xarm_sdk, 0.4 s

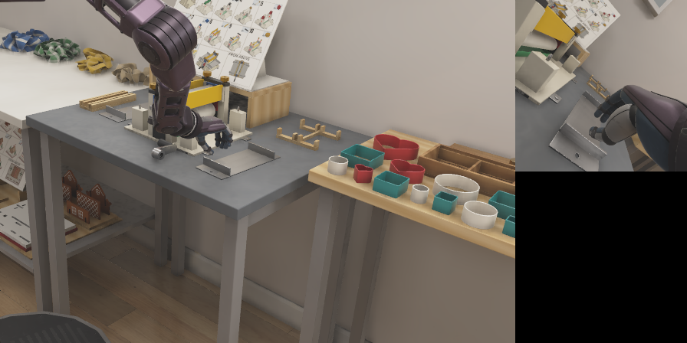R 461 -191 881, 43 9 -90, 88 19 44, 16, tips 12 25 104, 18 54 106, 3 53 105, -10 54 102, -23 56 92. Base. Camera -286 -1295 1415, 57 71 -40, 80 -60 8
arm.set_servo_cartesian([461.2, -191.0, 881.1, 154.1, 0.3, 102.1])
arm.set_gripper_position(167)
arm.move_thumb(12.4, 25.3, 104.4)
arm.move_index(17.7, 53.9, 105.6)
arm.move_middle(3.2, 53.4, 105.1)
arm.move_ring(-10.4, 54.4, 102.3)
arm.move_little(-23.4, 56.1, 91.8)
base.move(0.0, 0.0, 0.0)

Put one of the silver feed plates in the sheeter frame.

arm.set_servo_cartesian([461.2, -190.7, 872.7, 154.1, 0.3, 102.1])
arm.set_gripper_position(165)
arm.move_thumb(12.5, 25.4, 104.6)
arm.move_index(17.6, 53.9, 105.6)
arm.move_middle(3.2, 53.0, 105.4)
arm.move_little(-23.3, 55.9, 91.8)
